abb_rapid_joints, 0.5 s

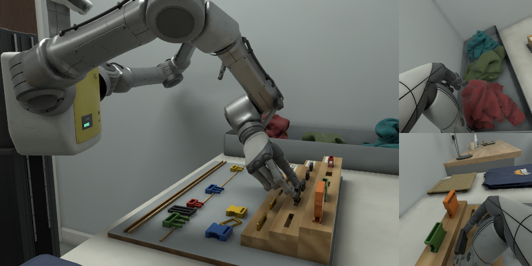R joints 107 47 -121 94 -107 91 17, 666 -325 82, 64 -29 -71, -43 -90 -2, 29, tips 13 17 134, 17 75 136, 7 48 70, -11 45 62. L joints 61 73 -22 124 75 -100 56, 591 325 294, 0 0 -100, -100 0 0, 104, tips 9 10 133, 25 -112 135, 6 -113 135, -11 -113 131. Torso joints 592. Base. Camera 490 -987 329, -3 98 -19, 100 3 0
T_ROB_R: MoveAbsJ [107.3,47.4,-121.1,93.8,-107.4,90.7,17.5], vmax, fine, tool0;
T_ROB_R: g_MoveTo 28.9;
T_ROB_R: Set_thumb [13.1,16.8,133.6];
T_ROB_R: Set_index [16.7,75.4,135.6];
T_ROB_R: Set_middle [7.0,48.2,69.7];
T_ROB_R: Set_ring [-10.7,45.4,61.6];
T_ROB_L: MoveAbsJ [60.8,73.0,-22.4,123.7,75.1,-100.3,55.8], vmax, fine, tool0;
T_ROB_L: g_MoveTo 103.7;
T_ROB_L: Set_thumb [8.8,9.9,133.1];
T_ROB_L: Set_index [24.9,-112.5,134.8];
T_ROB_L: Set_middle [6.5,-112.6,135.3];
T_ROB_L: Set_ring [-11.4,-113.3,131.3];
Set_torso [591.6];
Set_base [0.0,0.0,0.0];

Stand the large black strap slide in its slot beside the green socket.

T_ROB_R: MoveAbsJ [106.5,47.8,-120.8,93.5,-107.1,89.7,16.7], vmax, fine, tool0;
T_ROB_R: g_MoveTo 13.7;
T_ROB_R: Set_thumb [13.0,25.4,132.8];
T_ROB_R: Set_index [17.3,67.0,133.7];
T_ROB_R: Set_middle [7.0,48.3,69.7];
T_ROB_R: Set_ring [-10.6,45.4,61.5];
